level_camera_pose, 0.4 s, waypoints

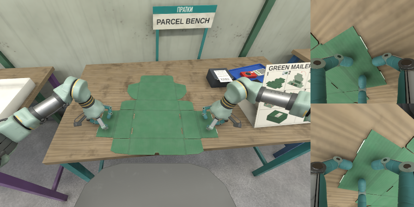R 272 582 386, -21 98 0, -98 -21 1, 44, tips 0 -31 133, 26 14 133, -26 14 133. L -254 582 389, 21 98 0, -98 21 1, 44, tips 0 32 133, 26 -15 133, -26 -15 133. Base. Head 0 48. Camera 589, 0 75 67, 100 0 0
R568645346479598500402479501044t500500500i500500500m500500500 L436646347521598500402521501044t500500500i500500500m500500500 B500500500 E500500

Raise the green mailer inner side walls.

R566638346479598500402479501042t500503500 L439638347521598500402521501042t500497499
